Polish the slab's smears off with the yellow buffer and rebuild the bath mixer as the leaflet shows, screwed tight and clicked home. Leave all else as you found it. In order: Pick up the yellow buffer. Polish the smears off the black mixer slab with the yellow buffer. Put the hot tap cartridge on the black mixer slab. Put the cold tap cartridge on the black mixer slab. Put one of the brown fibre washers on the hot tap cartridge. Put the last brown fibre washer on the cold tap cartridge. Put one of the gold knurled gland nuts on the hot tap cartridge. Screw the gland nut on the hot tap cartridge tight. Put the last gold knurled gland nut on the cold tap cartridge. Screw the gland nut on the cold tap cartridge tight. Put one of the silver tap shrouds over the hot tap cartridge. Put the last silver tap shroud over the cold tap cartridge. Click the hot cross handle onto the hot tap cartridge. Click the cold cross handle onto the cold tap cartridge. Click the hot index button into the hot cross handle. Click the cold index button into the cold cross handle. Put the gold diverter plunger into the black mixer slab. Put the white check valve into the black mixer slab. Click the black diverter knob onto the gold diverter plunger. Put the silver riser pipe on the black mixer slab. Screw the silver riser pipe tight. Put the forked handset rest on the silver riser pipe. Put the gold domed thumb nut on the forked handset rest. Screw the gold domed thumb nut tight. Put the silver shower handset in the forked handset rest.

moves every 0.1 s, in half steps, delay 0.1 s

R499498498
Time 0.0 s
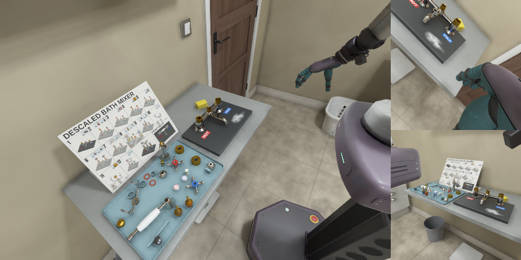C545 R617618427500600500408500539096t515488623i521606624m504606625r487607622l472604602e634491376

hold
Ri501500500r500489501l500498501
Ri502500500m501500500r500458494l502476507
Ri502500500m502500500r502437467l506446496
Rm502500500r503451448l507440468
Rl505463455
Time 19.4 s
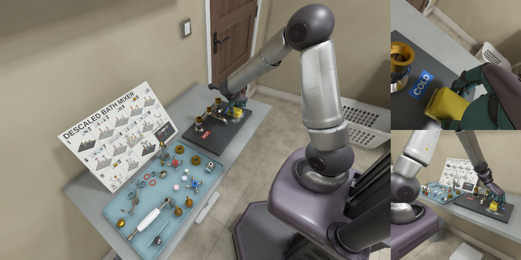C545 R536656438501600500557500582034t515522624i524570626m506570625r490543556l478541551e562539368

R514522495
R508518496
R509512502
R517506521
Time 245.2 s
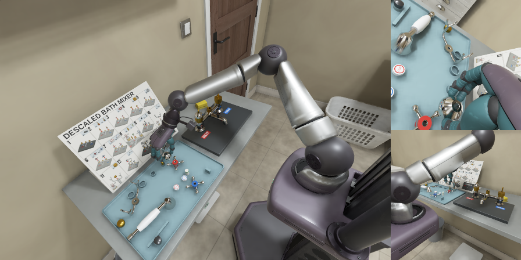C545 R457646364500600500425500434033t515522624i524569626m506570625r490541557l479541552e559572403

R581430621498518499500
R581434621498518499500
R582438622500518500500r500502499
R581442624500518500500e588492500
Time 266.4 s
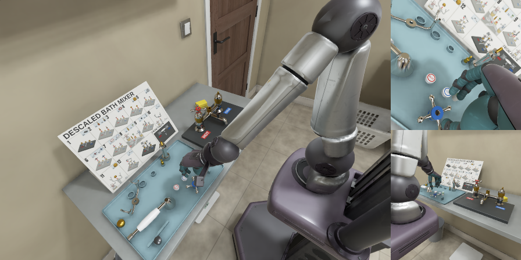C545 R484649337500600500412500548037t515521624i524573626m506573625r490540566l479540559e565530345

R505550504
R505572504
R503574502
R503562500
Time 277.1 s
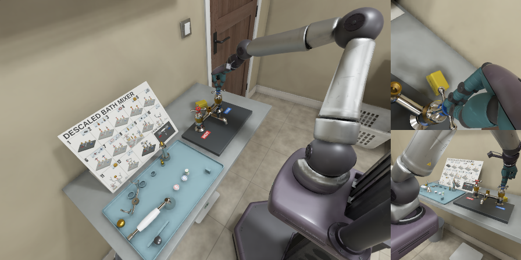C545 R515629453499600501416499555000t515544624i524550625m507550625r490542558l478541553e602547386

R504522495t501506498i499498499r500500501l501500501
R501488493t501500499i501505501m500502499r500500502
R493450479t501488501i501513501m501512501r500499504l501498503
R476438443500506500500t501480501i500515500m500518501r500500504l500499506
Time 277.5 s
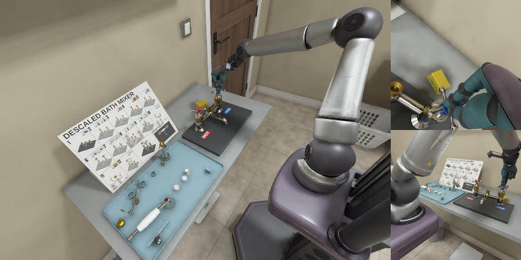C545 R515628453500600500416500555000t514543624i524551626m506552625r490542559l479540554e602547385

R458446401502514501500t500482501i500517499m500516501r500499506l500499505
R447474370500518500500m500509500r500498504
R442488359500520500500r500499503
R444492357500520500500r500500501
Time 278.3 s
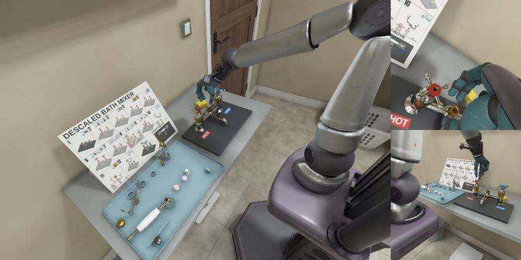C545 R498620413500600500428500569033t515523625i524570626m506571625r490540566l479539559e587530354

R442516359500520500500e470494457
R444524360500520500500
R444530363500520500500
R445536366499520502500
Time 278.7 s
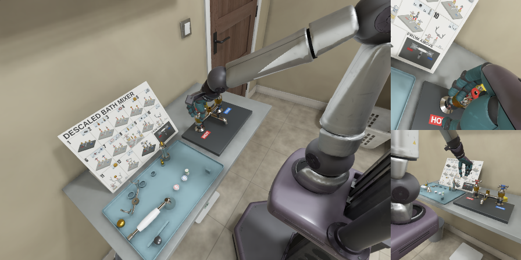C545 R488623389500600501436500577033t515523625i524570626m506571625r490540566l479539559e582528345

R443542365499518502500
R445548366499518502500
R446552367499518502500
R446554367499518502500e390534528
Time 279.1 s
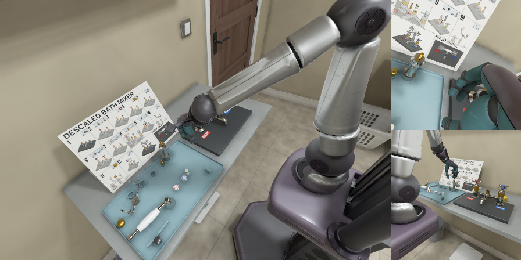C545 R478631367500600500445500583033t515523625i524570626m506571625r490540566l479539559e572530348

R445554369500518500500
R448556371500518500500
R452556379500518500500
R467560411
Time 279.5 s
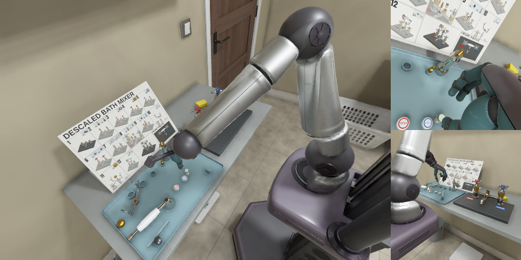C545 R469640344500600500454500589033t515523625i524570626m506571625r490540566l479539559e553536352

R482558448
R495542481
hold
hold
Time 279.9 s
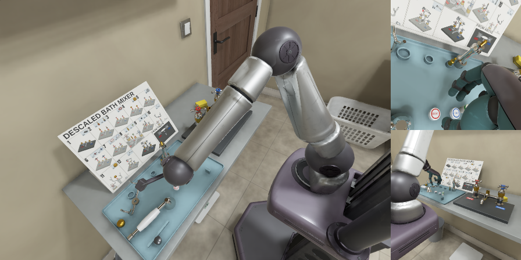C545 R465649335500600500457500590033t515523625i524570626m506571625r490540566l479539559e539543349

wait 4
R503498502
hold
hold
hold
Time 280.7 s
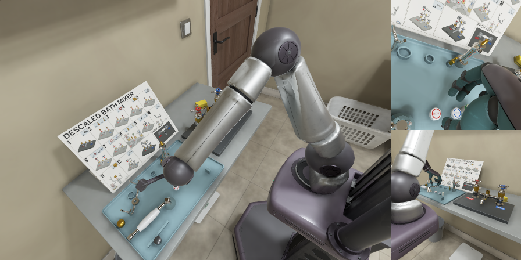C545 R465649336500600500457500590033t515523625i524570626m506571625r490540566l479539559e539543349

R504524501e484514508
R506550499
R506572499
R504574501
R504562501
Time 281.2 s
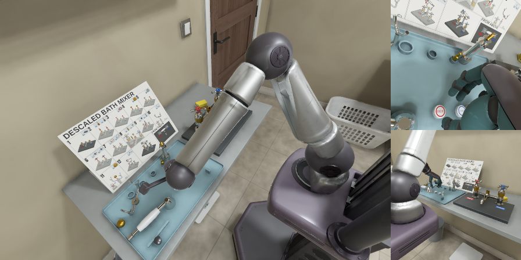C545 R466656336500600500457500590033t515523625i524570626m506571625r490540566l479539559e535546350

R504544501
R503524500
hold
R503502500
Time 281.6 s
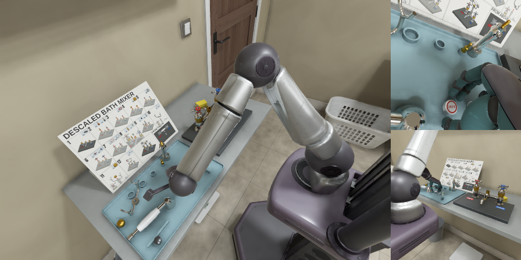C545 R466665336500600500457500590033t515523625i524570626m506571625r490540566l479539559e530550349

hold
hold
Rt500507500i500494500m500495500
hold
Rt500507500i500494500m500494500
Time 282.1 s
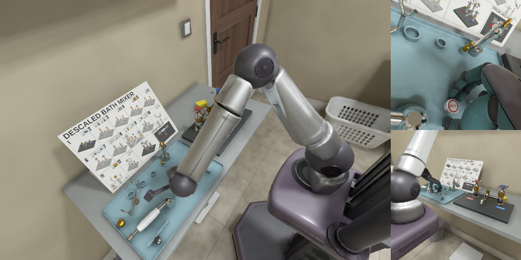C545 R466665336500600500457500590026t515526625i524567626m506568626r490540566l479539559e529550349

Rt500505500i500494500m500494500
Rt500506500i500494500m500494500
Rt500500499i500499499m500494499
Rt501506498i499497499m500498499
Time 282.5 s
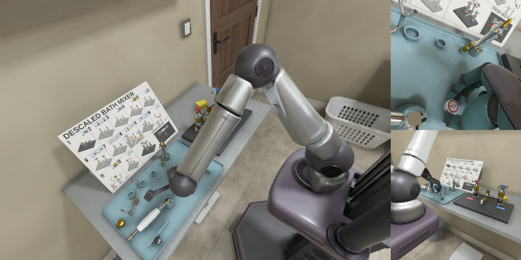C545 R466665336500600500457500590017t515530625i525562626m506562626r490540566l479539559e529550349

Rt501512496i499494498m500497498r500500498l500500498
Rt502516495i499492498m499496497r500500497l501500497
Rt501512497i499493498m499496498r500500497
R502490501m500495498r500500497l501501497
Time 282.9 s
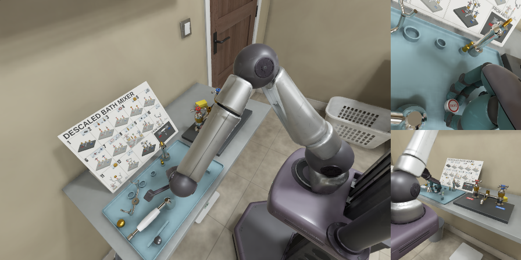C545 R466665336500600500457500590016t515532624i525562626m506562625r490540564l479539557e529550349

R502478501i498493498r500500497
R505466514t502512497r500500497l500501498
R513460535r500500497l500500498e537476518
R523454566t502513497l500500498e554466529
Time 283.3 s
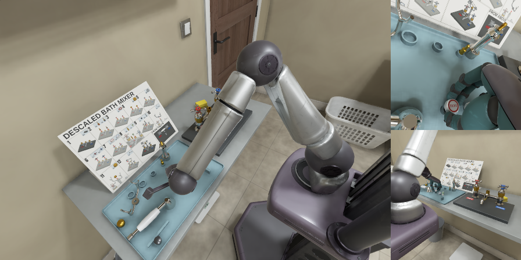C545 R466662337500600500457500590016t515531624i524562626m507562625r490540560l479540554e531549349

R530444595t502513496i499492498r500501497l500501498e574458535
R534434613l500501498
R538430621m499494498
R538430623t502513496r500501499l500501499
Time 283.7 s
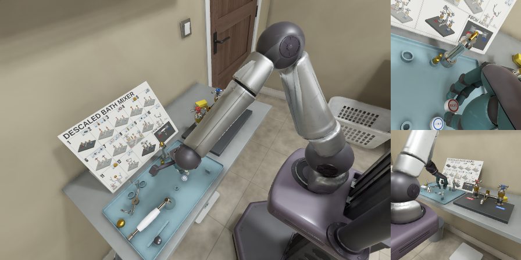C545 R470653352500600500457500590016t515532624i525562626m507562625r490541557l478541552e543542354

R539430626t502514496
R539430626i498491497r500501499
R539428626r499501499
R538428623e574478499
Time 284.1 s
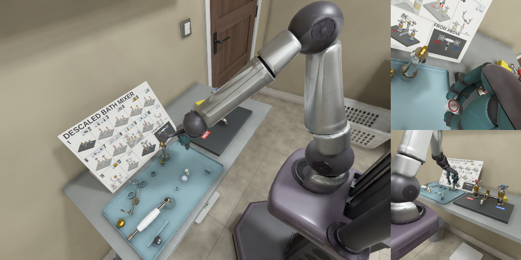C545 R477641373500600500457500590015t515532624i525562626m506562625r490542556l478542551e559535356

R538428623t502515496e566482500
R538430623m500494497e557488501
R539430626502502501500e550490501
R538430623
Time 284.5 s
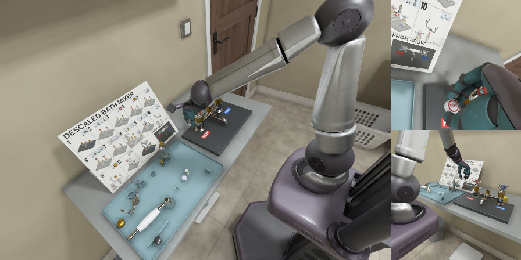C545 R482629395500600500457500590015t515532625i524562626m506561625r489542556l478542551e570532356

R538432621
R533454601
R524490570
R515516537
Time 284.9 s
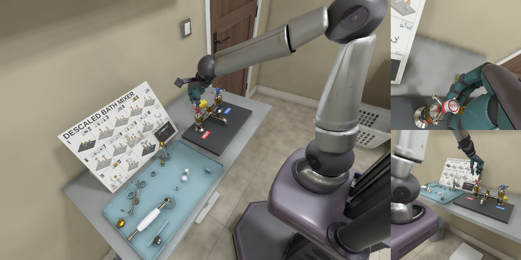C545 R488619414500600500458500591015t515531625i524562626m506561625r489542556l478542551e576531357

R507520513
hold
hold
hold
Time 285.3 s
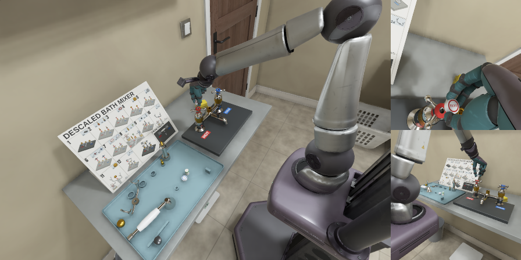C545 R489622417500600500458500591015t515531625i524562626m506561625r489542556l478542551e576532359

R503518500499500504500
R503536500497498508500
R503540500497492508500
R501532498499482504500
R503518500499470502500
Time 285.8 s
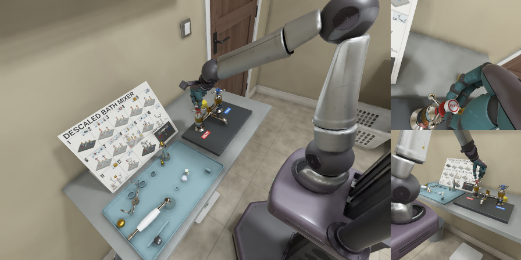C545 R489627417497600499457499590015t515531625i524562626m506561625r489542556l478542551e576532360

R503508500500464500500
R503502500500472500500
R501500498500484500500t501516495i498491497m500496499
hold
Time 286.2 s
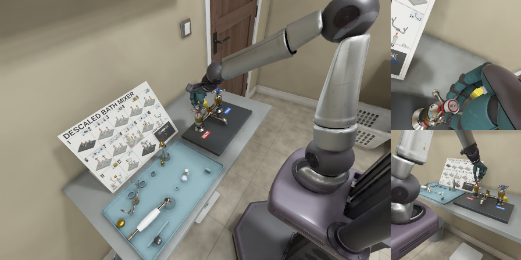C545 R489629417497600499442499581015t515531625i524562626m506560624r489542556l478542551e578533363

hold
hold
Rt501512497i499493498m500497500
Rt500504499i500498499m500499500
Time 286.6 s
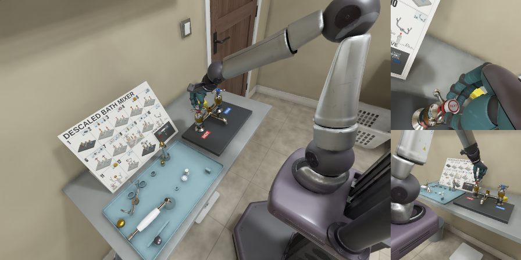C545 R489629417497600499440499580015t514531625i524561626m506561624r489542556l478542551e579533364

Rt500499500i500501500m500501500
Rt500497500i500503500m500503500
Rt500496500i500505500m500506500
R503500500t501495499i499507499m500508500r500500503l501498502
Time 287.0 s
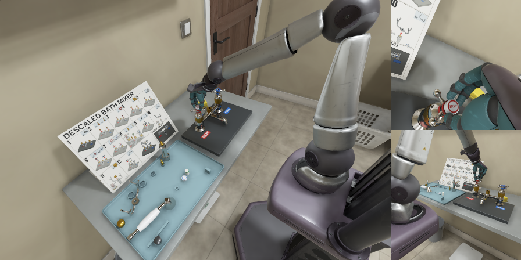C545 R489629417497600498440499580019t514529625i524563626m506562625r489542556l478542551e579533364

Rt501497500i499504500m500504501r500499504l500499503
Rr500498507l501498506
R501496498r500500504
R501482498502500497500r500500503l500500502
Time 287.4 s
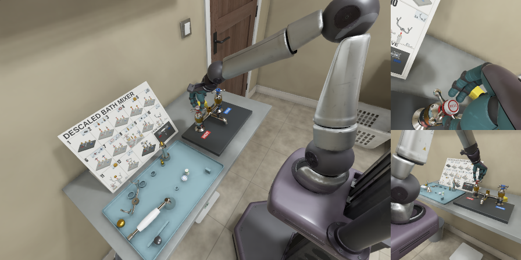C545 R489629417497600498440499580029t515525625i524569625m506569625r490541561l478540555e579533364

R500466497505500494500m501500500r500500502l500500502e508496493
R501468498
R501478498r500500502l501499502
hold
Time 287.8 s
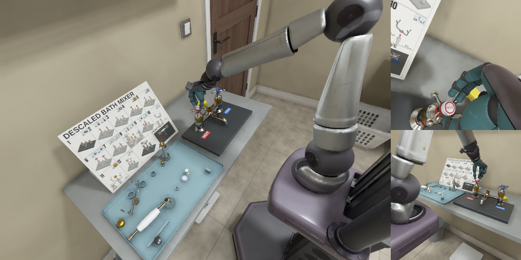C545 R489625417499600500440499580029t515525625i523569626m506568626r490541564l478539558e580533363

Rr500499501
hold
Rt500507500i500494500m500494500
hold
Rt500507500i500494500m500494500
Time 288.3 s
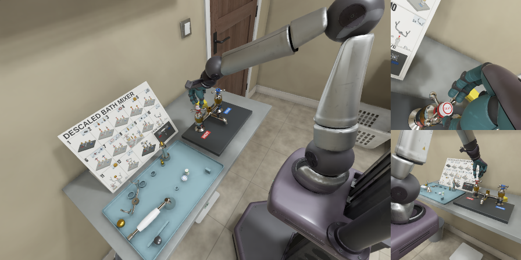C545 R489624417500600500440499580026t515526625i524567626m507567626r490540566l479539559e580533363

Rt500506500i500494500m500494500
Rt500506500i500494500m500494500
Rt500506500i500494500m500494500
Rt500506499i500494499m500494499
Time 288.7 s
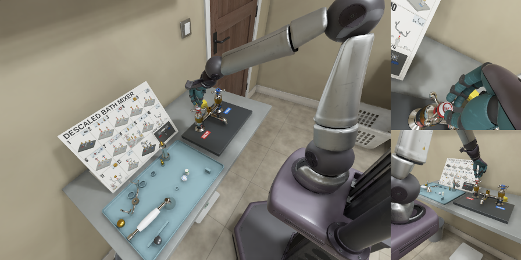C545 R489624417500600500440499580009t515535625i524559626m507558626r490540566l479539559e580533363

Rt500506499i500494499m500494499
Rt500504499i500497499m499498499
Rt501507498i499497499m499497499r500500499l500501499
Rt501512495i499495498m499495497r500500497l501500497
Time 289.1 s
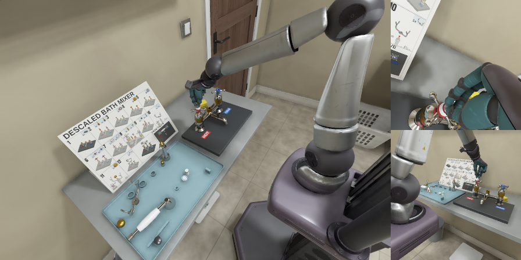C545 R489624417500600500440499580000t515541624i524552625m507552625r490540566l479539559e580533363

Rt501513495i499494498m500494497l501500497
Rt500504499i500498500m500499500r500500497l501501497
Rt500501500i499499500r500500497l501501498
R503500500l500501498
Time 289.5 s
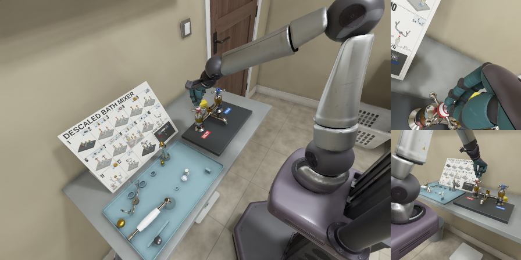C545 R489624417500600500440499580000t515544623i524552625m506551624r490540563l479539556e580533363

R503508500r500501498
R504516498
R504520495r500501500
R504520495l500500501
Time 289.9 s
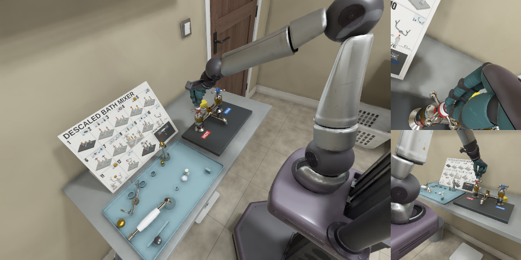C545 R489626417500600500440500580000t515543624i523552625m506551625r490541560l479540554e579533363

R505522494t501505498i500497499m500498499
R506528492498500499500t501510497i499495498m500496498
R506530492t501513495i499493497m500494497r500501498l500501498
hold
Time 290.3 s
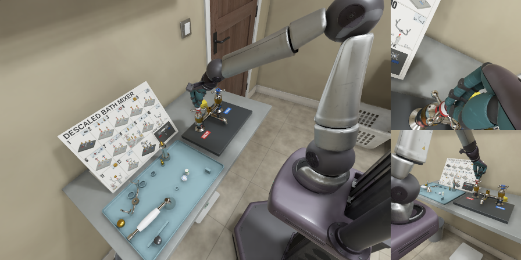C545 R489626417498600501440498580000t515543624i523552625m506551625r490541560l478540555e579533363

R505530494r500501497
Rl500501498
hold
Rr500501498
R503508492t501509496i499495498m499497498r500500499
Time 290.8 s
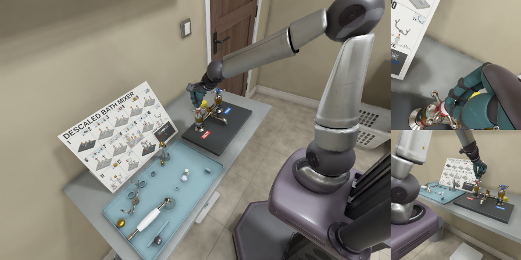C545 R489626417498600501440498580000t516544623i524553625m506550624r490542557l478542551e579533362

R500470487t500497499i500504500m500506500r500498502l500499501
R493458464498492496500t499483501i501513501m500516501r500498507l501498504
R482470428498482499500t499479502i501516501m500518501r500498508l501498505
R478504392500472500500i500513500
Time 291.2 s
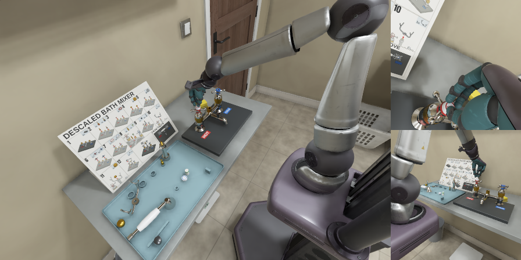C545 R488623413500600500438500579011t515536624i524561626m506561625r490541561l478540554e580532360

R473532372500468500500m500506500r500500503
R472544364500468500500r500500502l500500502e488494480
R470546363500468500500e483498489
R470548363500468500500l500500502
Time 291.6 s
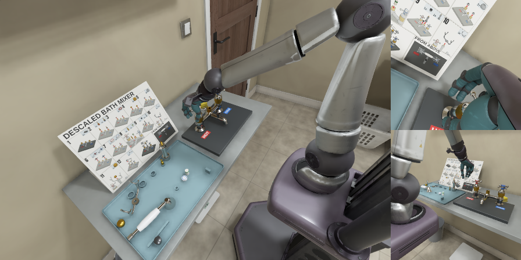C545 R484627392500600500425500566032t515524625i524570625m506570625r490540566l478540557e580530355

R471546364500468500500
R473548362500468500500
R473546362499468502500l500499501
R471548364497468500500
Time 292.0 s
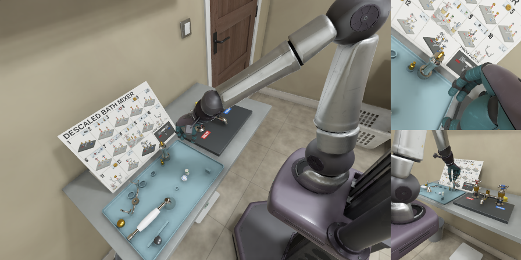C545 R478635369500600501414500551032t515523625i524570625m506570625r490540566l478540559e575530353

R473548368497468500500e443514509
R478552392500474500500
R487556429500484500500l501500500
R494548465
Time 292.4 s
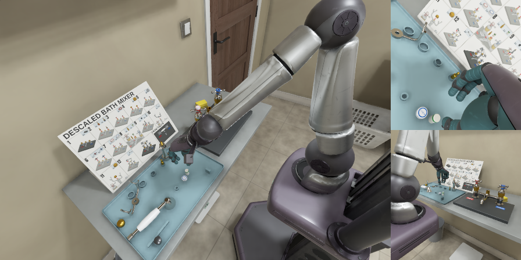C545 R474644348500600500407500536032t515523625i524570625m506570625r490540566l478539560e566532354

R500530487
hold
hold
hold
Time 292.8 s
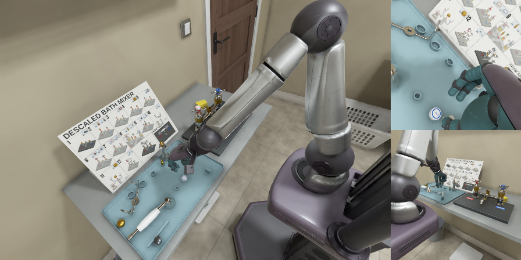C545 R473649345500600500406500534032t515523625i524570625m506570625r490540566l479539560e560534355

hold
R503524502
R505550504
R505572504
R503574502
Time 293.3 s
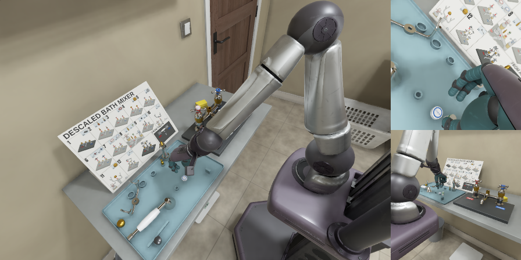C545 R473653346500600500406500534032t515523625i524570625m506570625r490540566l479539560e557535355

R504562501
R503544500
R503524500
hold
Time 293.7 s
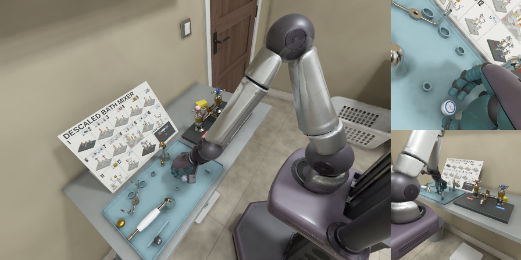C545 R473664346500600500406500534032t515523625i524570625m506570625r490540566l479539560e548541360

hold
hold
Rt500507499i500495500m500495500
hold
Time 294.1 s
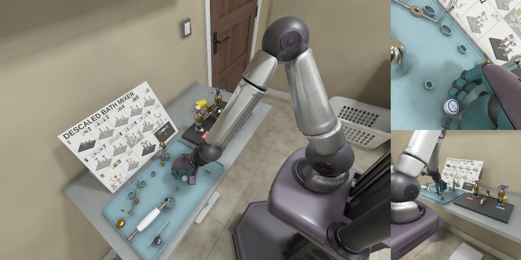C545 R473665346500600500406500534032t515523625i524570625m506570625r490540566l479539560e547542361

Rt500506500i500495500m500495500
Rt500503500i500495500m500495500
Rt500503500i500495500m500495500
Rt500499500i499497500m500495500
